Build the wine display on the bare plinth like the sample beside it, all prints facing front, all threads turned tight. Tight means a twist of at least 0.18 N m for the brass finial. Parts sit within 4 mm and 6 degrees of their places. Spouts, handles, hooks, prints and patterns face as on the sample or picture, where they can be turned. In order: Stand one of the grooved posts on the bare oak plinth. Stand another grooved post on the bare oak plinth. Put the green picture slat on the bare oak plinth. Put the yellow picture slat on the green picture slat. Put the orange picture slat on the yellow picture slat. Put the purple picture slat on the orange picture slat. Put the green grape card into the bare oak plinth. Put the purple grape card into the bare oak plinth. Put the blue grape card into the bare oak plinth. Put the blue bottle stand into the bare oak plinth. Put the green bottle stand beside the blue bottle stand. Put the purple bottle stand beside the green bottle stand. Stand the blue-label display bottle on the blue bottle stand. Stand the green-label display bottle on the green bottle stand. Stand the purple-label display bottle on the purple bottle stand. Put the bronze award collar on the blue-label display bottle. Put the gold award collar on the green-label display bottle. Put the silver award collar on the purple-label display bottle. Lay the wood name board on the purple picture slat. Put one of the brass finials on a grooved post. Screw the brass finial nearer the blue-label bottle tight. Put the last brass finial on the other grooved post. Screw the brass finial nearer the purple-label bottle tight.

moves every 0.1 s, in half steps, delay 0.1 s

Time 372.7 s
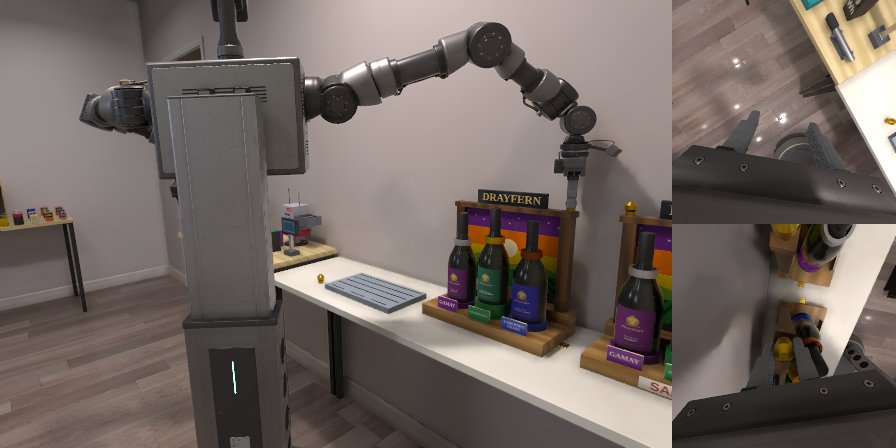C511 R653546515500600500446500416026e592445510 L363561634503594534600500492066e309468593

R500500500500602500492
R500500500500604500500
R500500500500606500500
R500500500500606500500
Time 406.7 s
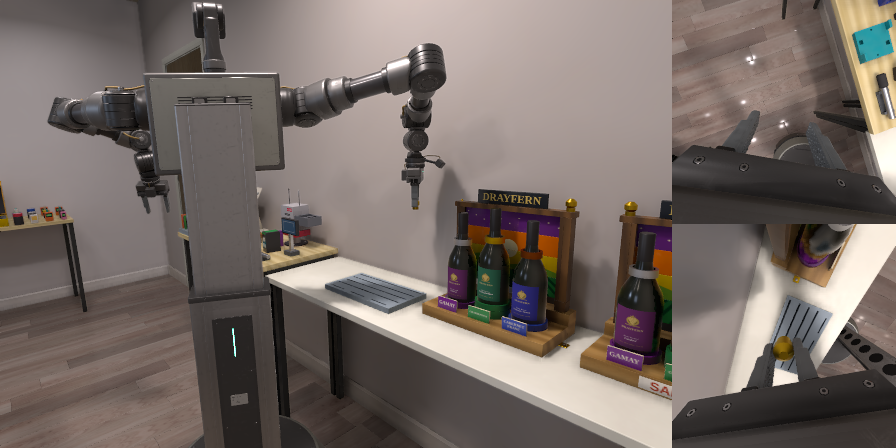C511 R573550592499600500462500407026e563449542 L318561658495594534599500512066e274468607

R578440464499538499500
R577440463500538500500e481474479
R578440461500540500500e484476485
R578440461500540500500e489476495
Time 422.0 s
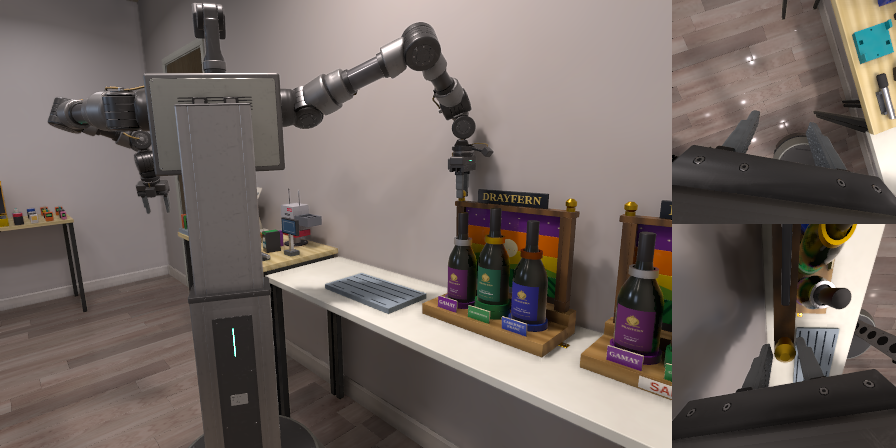C511 R601546578500600500461500408034e561434551 L318561658495594534599500512066e274468607

hold
hold
hold
R500498500501514499492
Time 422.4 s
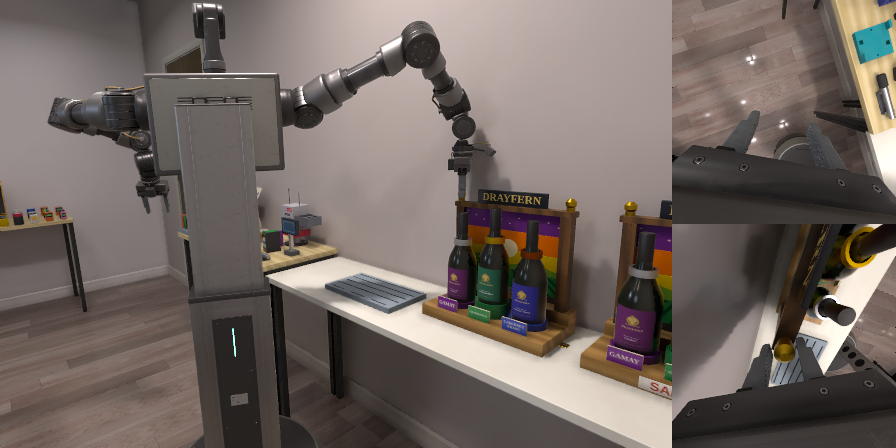C511 R601546578500600500467500406034e561434552 L318561658495594534599500512066e274468607

R500498500501532499500
R499500499500564500500
R499500499500592500500
R500500500500608500492
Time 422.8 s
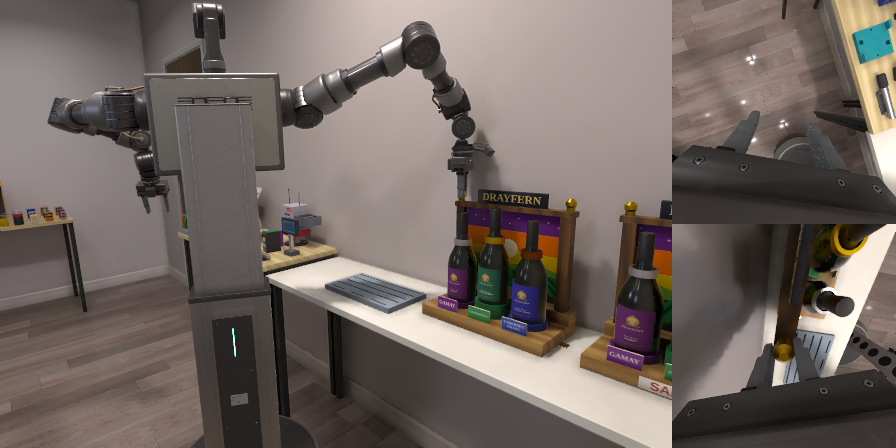C511 R601546578500600500431500428027e561436548 L318561658495594534599500512066e274468607

R500500500500610500500
R500500500500610500492
R500500500500610500500
R500500500501610501500
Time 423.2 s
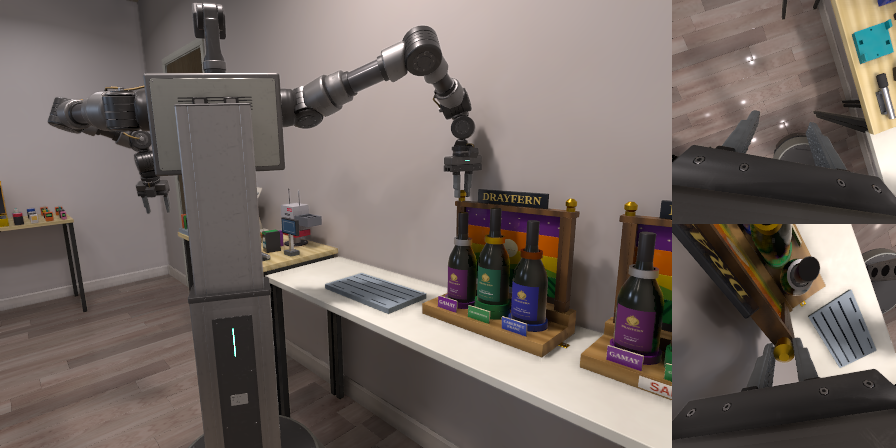C511 R601546578500600500401500488026e561442544 L318561658495594534599500512066e274468607

R500500500501612501500
R500502500501610501500
R499502501500610500500
R499502501500610500500
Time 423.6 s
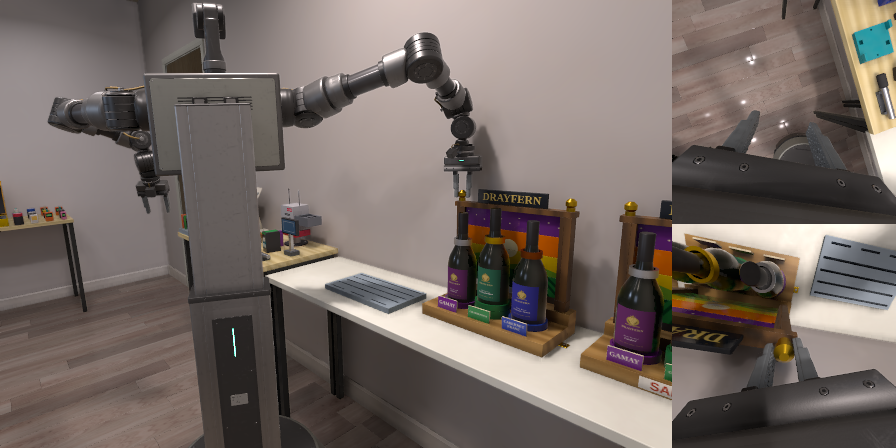C511 R601546578500600500429500570026e562447540 L318561658495594534599500512066e274468607

R500502500501608501500e501536482
R500502500501610501500
R500502500501602501500
R500502500500566500500
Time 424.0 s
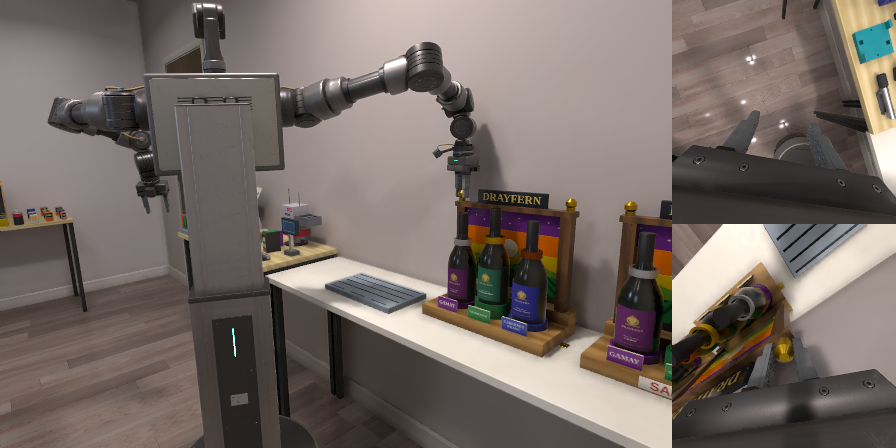C511 R601546578500600500498500600026e562454537 L318561658495594534599500512066e274468607

hold
R499502501500504500500
hold
hold
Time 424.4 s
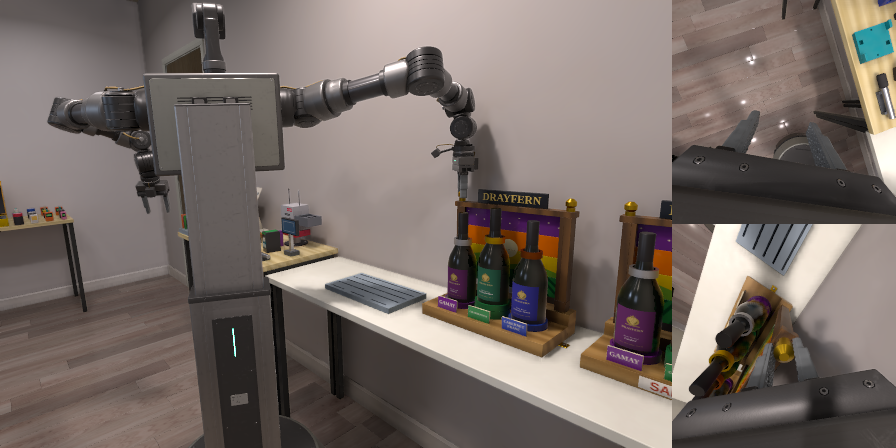C511 R601546578500600500510500600026e562455537 L318561658496594534599500512066e274468607

R500500500500486500510
R500500500500466500508
R500500500500436500500
R500500500500408500500
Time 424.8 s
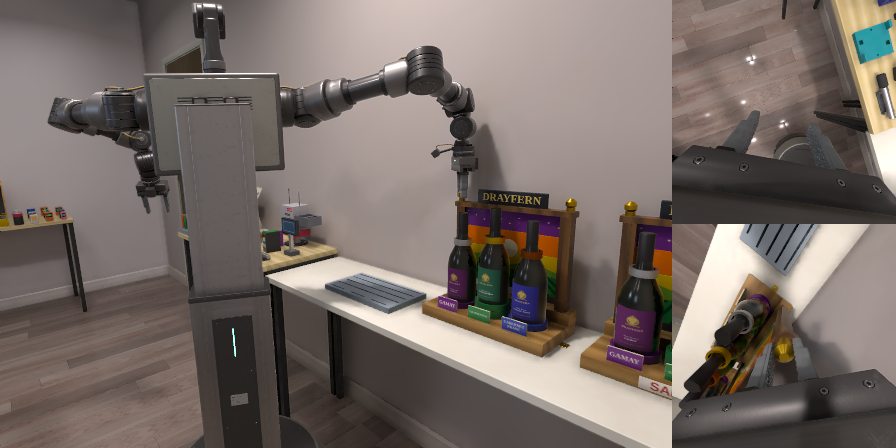C511 R601546578500600500486500599034e562453538 L318561658495594534599500512066e274468607

R500500500500394500500
R500500500500390500500
R500500500500388500500
R499500501500390500500
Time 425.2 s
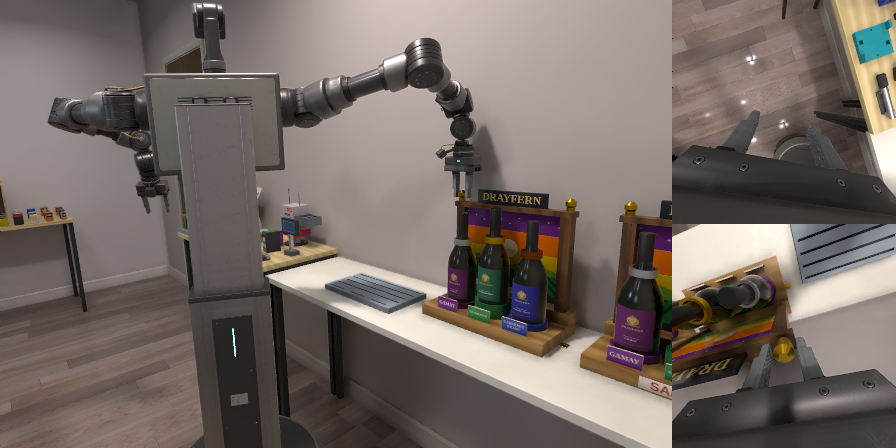C511 R601546578500600500427500568034e562447541 L318561658495594534599500512066e274468607

R500500500500390500500
R500498500500390500500
R500498500500390500500e499478516
R499500499500390500500
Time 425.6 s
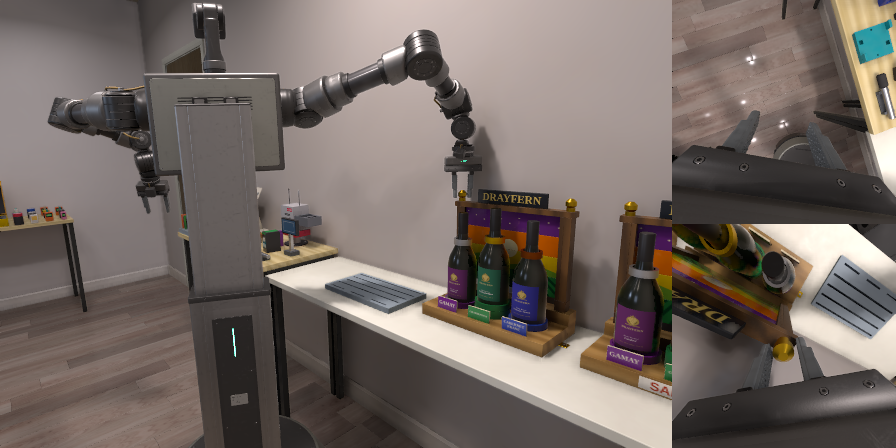C511 R601546578500600500400500496034e561441545 L318561658495594534599500512066e274468607

R500500500500390500500
R500500500500392500500
R500500500500390500500
R499500499500398500500
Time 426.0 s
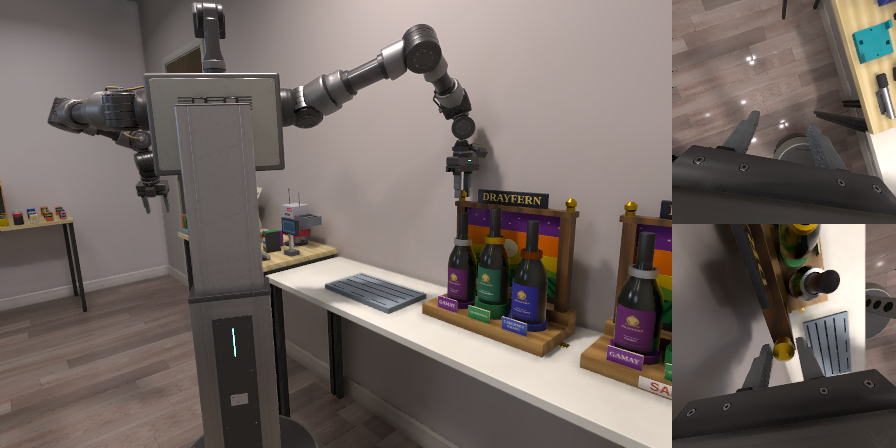C511 R601546578500600500432500426034e561436550 L318561658495594534599500512066e274468607

R500498500500434500500
R500498500500474500500
hold
hold
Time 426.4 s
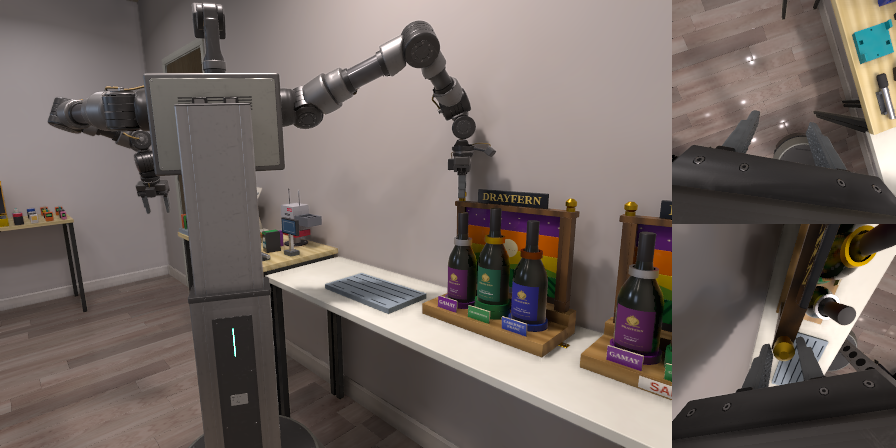C511 R601546578500600500467500406034e561434552 L318561658495594534599500512066e274468607

R501500499501514499492
R500500500500532500500
R500500500500564500500
R499502501500592500492
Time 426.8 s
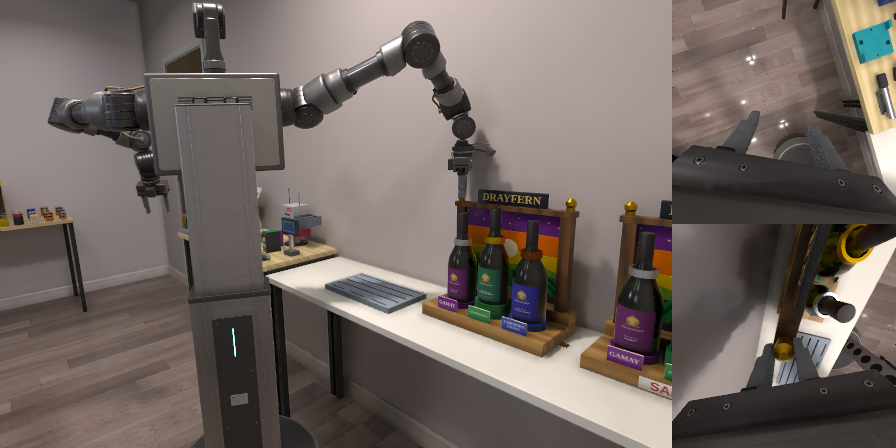C511 R601546578500600500445500416027e561435550 L318561658495594534599500512066e274468607

R499502501500608500500
R500502500500610500492
R500502500500610500500
R500502500500610500500e502534474
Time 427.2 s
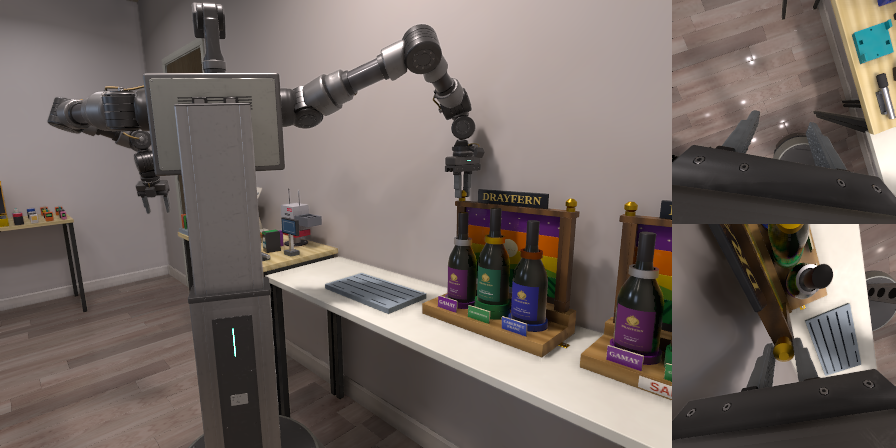C511 R601546578500600500405500469026e561440545 L318561658496594534599500512066e274468607

R500502500500610500500
R500502500500610500500
R500502500500610500500
R500502500501610499500
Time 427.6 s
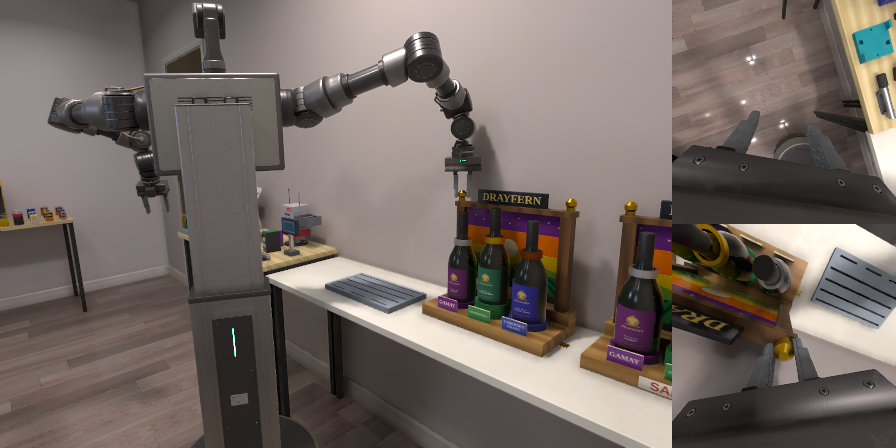C511 R601546578500600500416500554026e562446541 L318561658495594534599500512066e274468607

R500502500501612499500
R500502500500610500500
R500502500500610500500
R500502500500602500500
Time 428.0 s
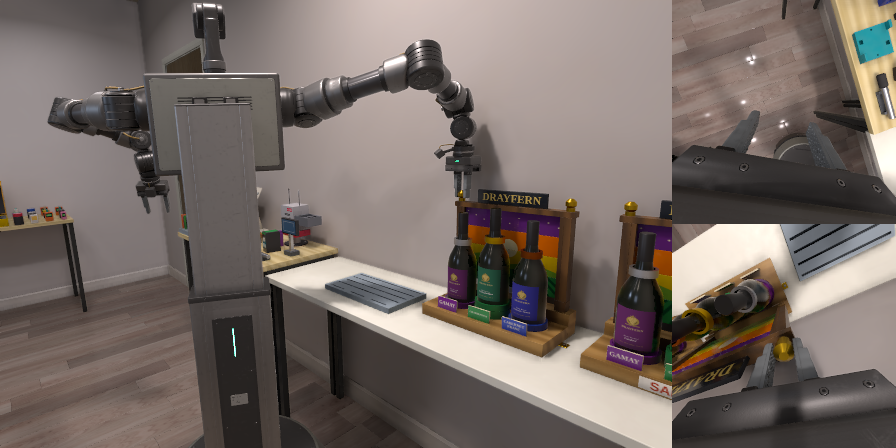C511 R601546578500600500470500595026e562452538 L318561658495594534599500512066e274468607

R500502500500568500500
hold
hold
R500502500500500500500
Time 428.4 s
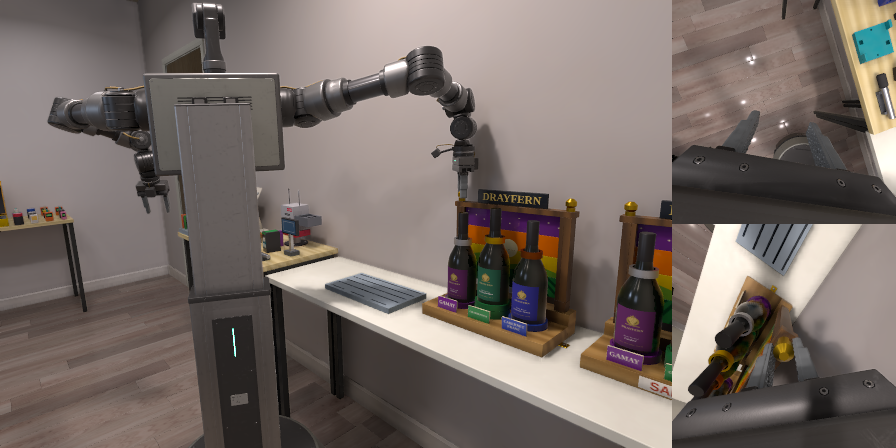C511 R601546578500600500510500600026e562454537 L318561658495594534599500512066e274468607

hold
hold
R500502500500486500510
R500500500500466500508
R500500500500434500500
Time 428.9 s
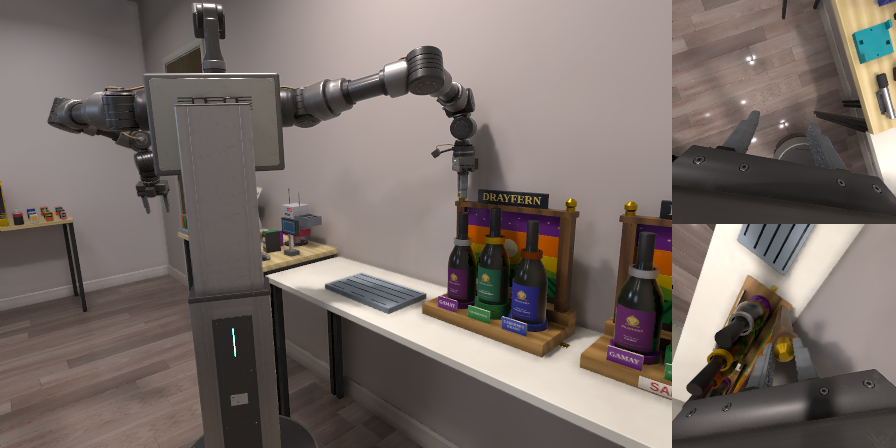C511 R601546578500600500494500600035e562454538 L318561658495594534599500512066e274468607

R500500500500406500500
R499500501500392500500e500480511
R499500501500390500500
R500500500500390500500
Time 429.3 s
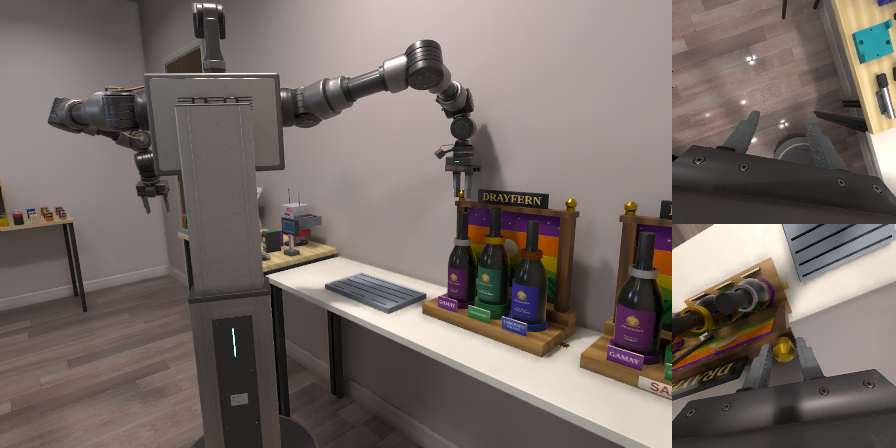C511 R601546578500600500427500568034e562449540 L318561658495594534599500512066e274468607

R499500499500390500500
R500500500500390500500
R500500500500390500500
R500498500500390500500
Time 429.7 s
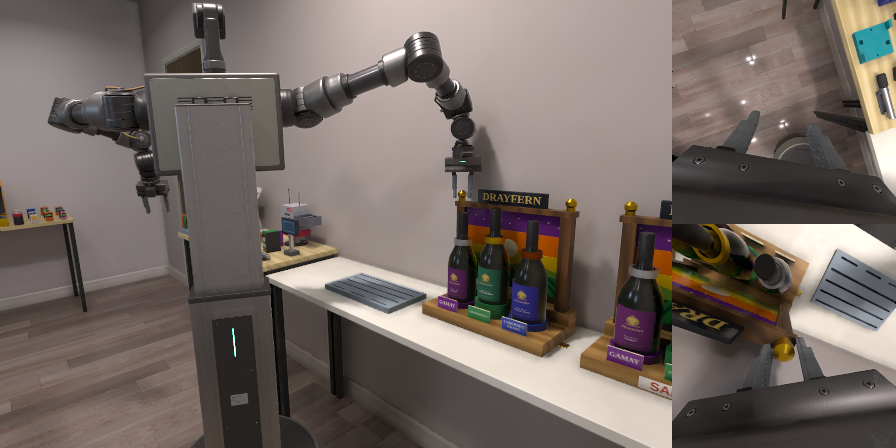C511 R601546578500600500400500496034e562443544 L318561658495594534599500512066e274468607

R499498499500390500500
R499500499500390500500
R500500500500392500500
R500500500500390500500
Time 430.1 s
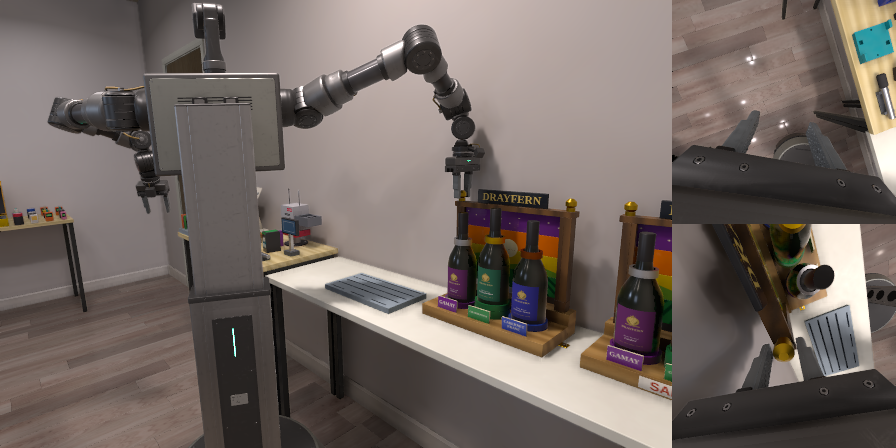C511 R601546578500600500426500433034e561437549 L318561658495594534599500512066e274468607

R501500499500396500500
R500500500500434500500
hold
hold
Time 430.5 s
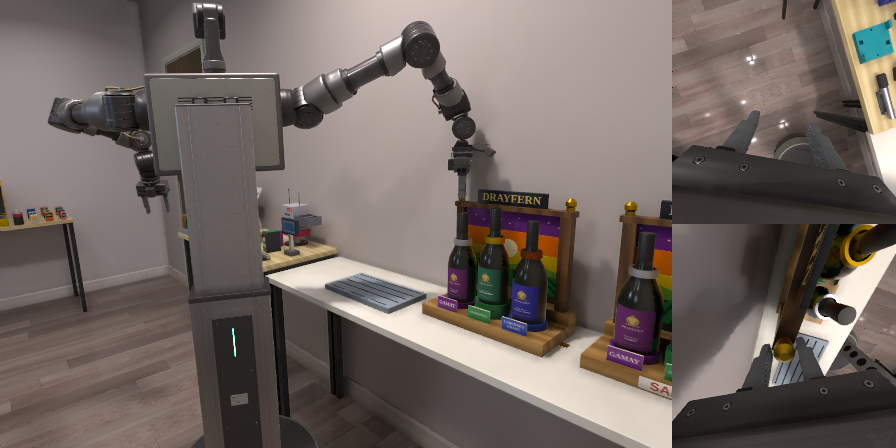C511 R601546578500600500466499406034e561434552 L318561658495594534599500512066e274468607

R501498499501500499500
Re500504492
R499500499500500500500
hold
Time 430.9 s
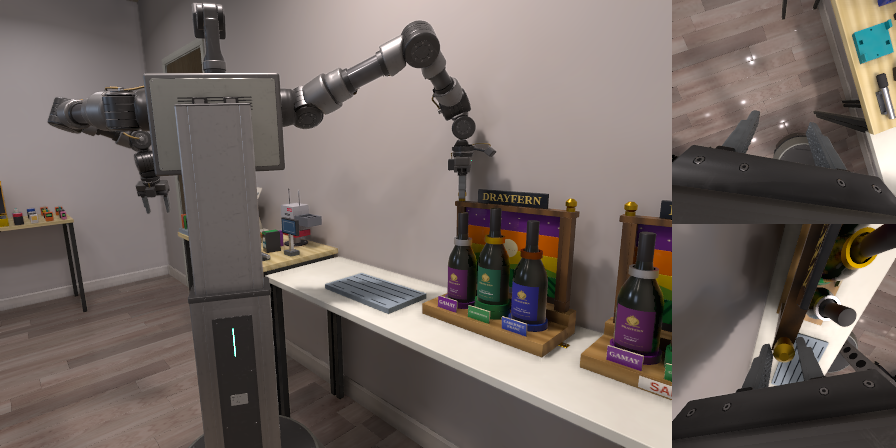C511 R601546578500600500466500406034e561434551 L318561658495594534599500512066e274468607

R500500500500502500492
R501500501500514500500
R500500500500532500492
R499500501500564500500
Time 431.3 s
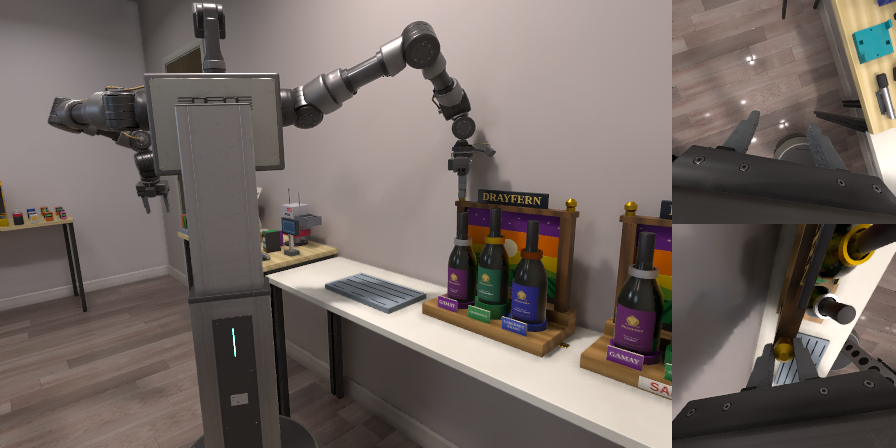C511 R601546578500600500452500412026e561435551 L318561658495594534599500512066e274468607

R500500500500592500492
R500500500501606501500
R500500500500608500500
R499500501500610500500
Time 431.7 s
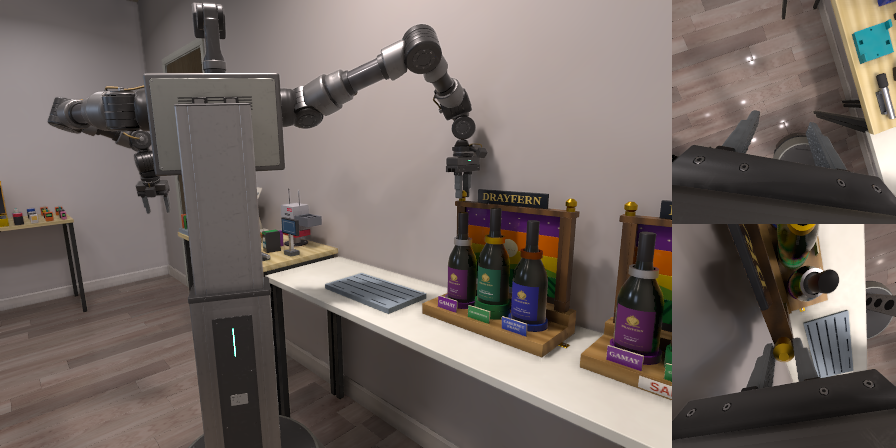C511 R601546578500600500408500460026e561439546 L318561658495594534599500512066e274468607

R499500501500610500500
R500500500501610499500
R500500500501610499500
R500500500501610499500e501536476
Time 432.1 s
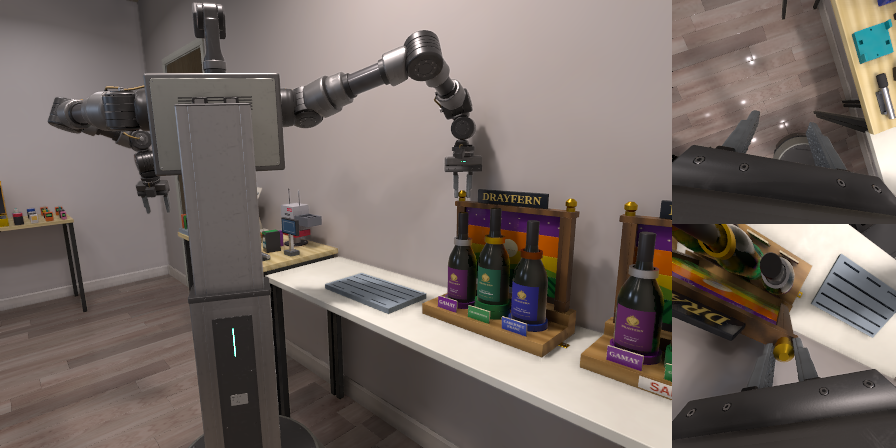C511 R601546578500600500411500546026e562445542 L318561658495594534599500512066e274468607

R500500500501610499500
R500500500501608499500
R500500500501610499500
R500502500501610499500
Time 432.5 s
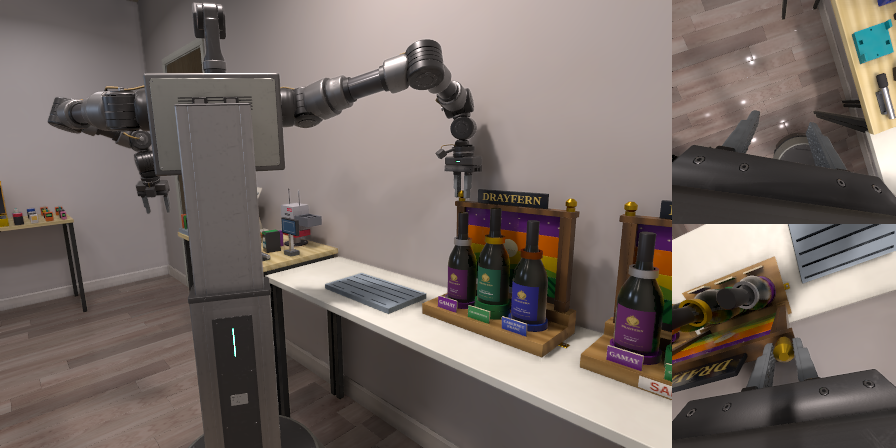C511 R601546578500600500460500592026e562451538 L318561658495594534599500512066e274468607

R500502500500604500500
R500500500500566500500
hold
R500500500500504500500
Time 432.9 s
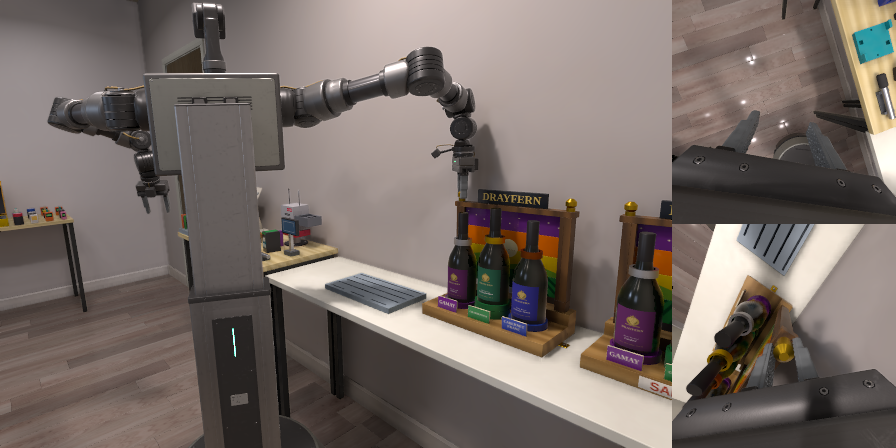C511 R601546578500600500509500600026e562455537 L318561658495594534599500512066e274468607

hold
R499500501500498500510
R499500501500486500508
R500500500500468500500
R500500500500436500500
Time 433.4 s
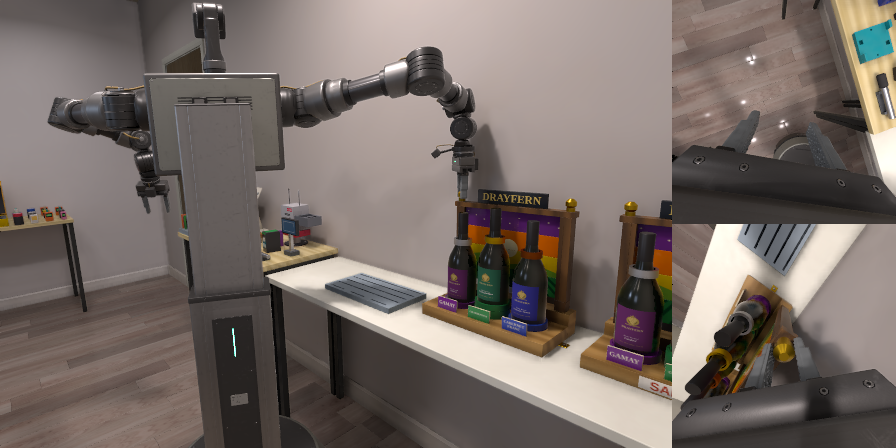C511 R601546578500600500493500600036e562454537 L318561658495594534599500512066e274468607

R500500500500408500500
R499500501500394500500
R500500500500392500500
R500500500500390500500
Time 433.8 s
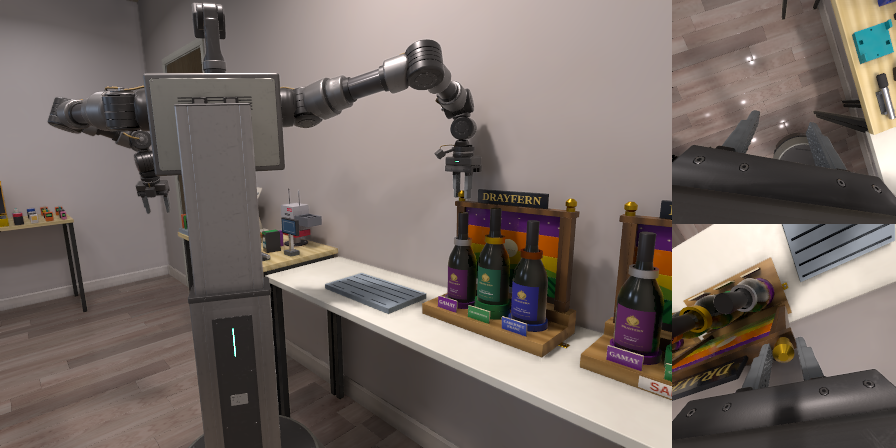C511 R601546578500600500434500575034e562448540 L318561658495594534599500512066e274468607

R499500499500390500500e499478513
R499498499500390500500
R500498500500392500500
R500500500500388500500
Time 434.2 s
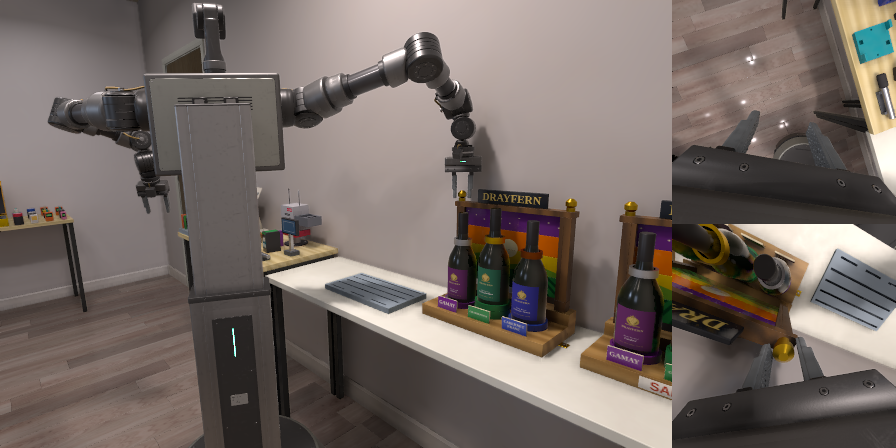C511 R601546578500600500400500506034e562443543 L318561658495594534599500512066e274468607

R500500500500388500500
R500500500500390500500
R500498500501392499500
R499500499500390500500
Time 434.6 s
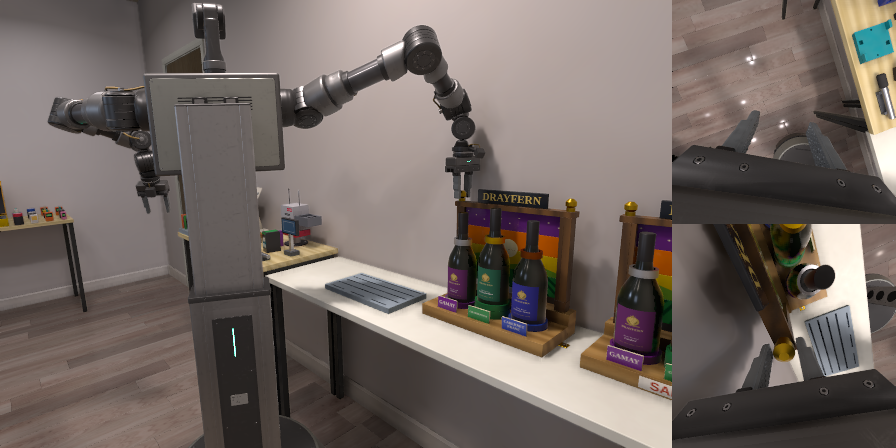C511 R601546578500600500433500426034e561437548 L318561658495594534599500512066e274468607

R500500497500398500500
R500500500500434500500
hold
R500500500500496500500
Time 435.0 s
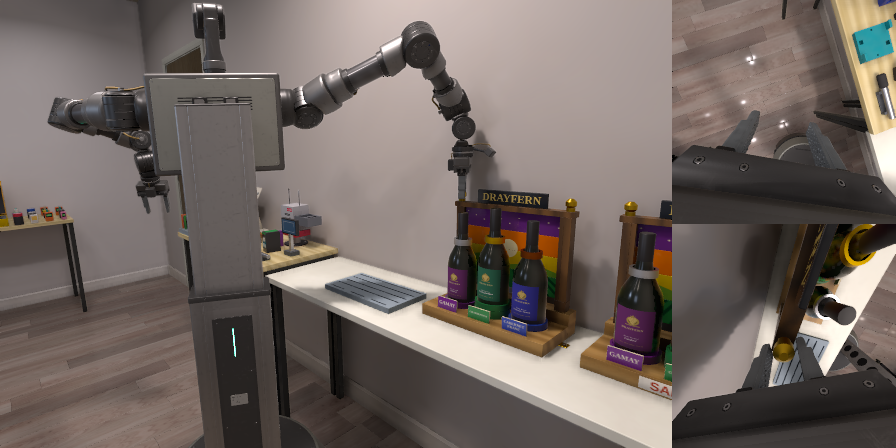C511 R601546578500600500466500406034e561434552 L318561658495594534599500512066e274468607

hold
R501498499500502500492
R500498500500514500500
R500498500500532500500
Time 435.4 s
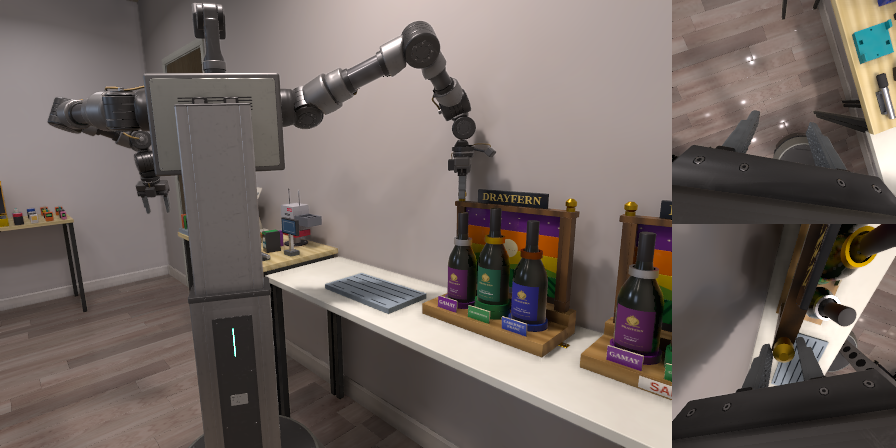C511 R601546578500600500460500408026e561434552 L318561658495594534599500512066e274468607

R500498500500564500492e501518479
R500498500500592500500
R500498500501606499500
R499498499501610499492
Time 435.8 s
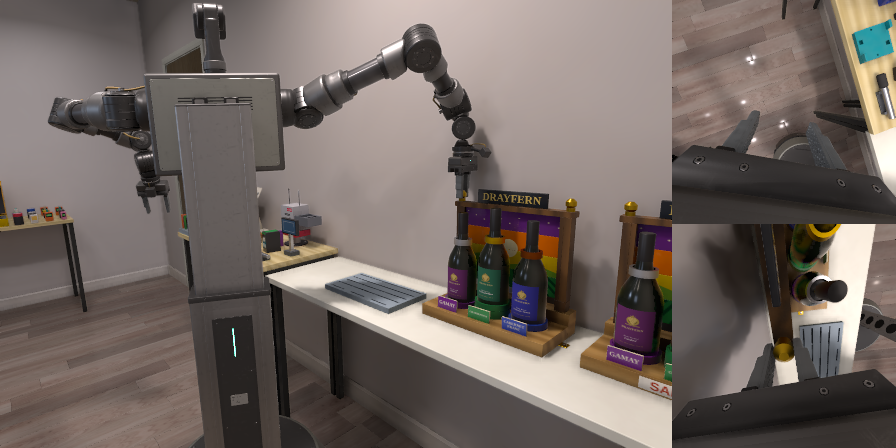C511 R601546578500600500418500443026e561438547 L318561658495594534599500512066e274468607

R500498500500610500500
R500498500500610500500
R500498500500610500500
R500498500501610499500
